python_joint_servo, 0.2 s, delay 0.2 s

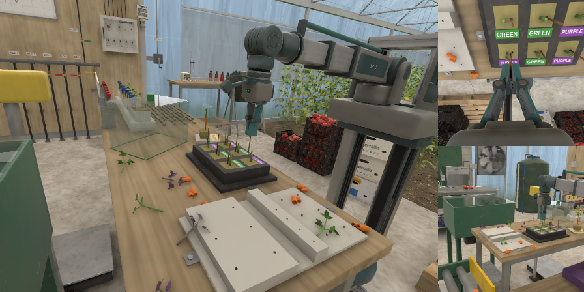R joints -5 94 109 106 0 -94 5, 722 57 999, 0 -1 -100, 0 -100 1, 2. Torso joints 695. Camera 1099 543 1174, -46 -81 -35, -88 47 7
arm.servo_j([-0.087, 1.634, 0.109, 0.106, -0.006, -1.634, 0.089])
arm.gripper.move(0.002)
torso.move(0.695)

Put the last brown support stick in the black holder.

arm.servo_j([-0.080, 1.631, 0.109, 0.106, 0.002, -1.645, 0.083])
arm.gripper.move(0.000)
